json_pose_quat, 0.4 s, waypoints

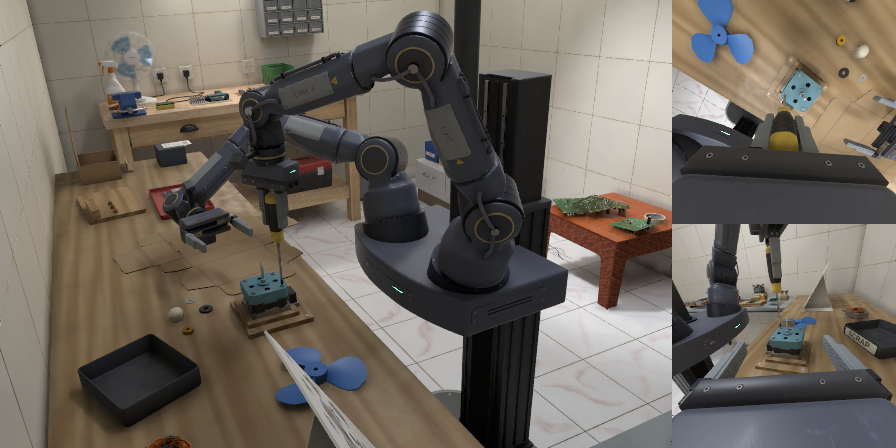R 468 -208 131, -26 96 -7, 97 26 0, 110. L 407 -22 227, -1 0 -100, 49 -87 0, 29. Base. Camera 727 977 640, -38 -84 -38, -90 43 -5
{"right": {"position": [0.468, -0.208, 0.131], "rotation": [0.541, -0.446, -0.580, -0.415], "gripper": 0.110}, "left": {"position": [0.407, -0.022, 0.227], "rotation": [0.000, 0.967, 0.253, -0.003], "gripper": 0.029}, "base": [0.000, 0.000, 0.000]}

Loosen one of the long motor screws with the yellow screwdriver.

{"right": {"position": [0.468, -0.207, 0.131]}, "left": {"position": [0.404, -0.022, 0.225], "rotation": [-0.001, 0.734, 0.679, -0.002], "gripper": 0.000}}
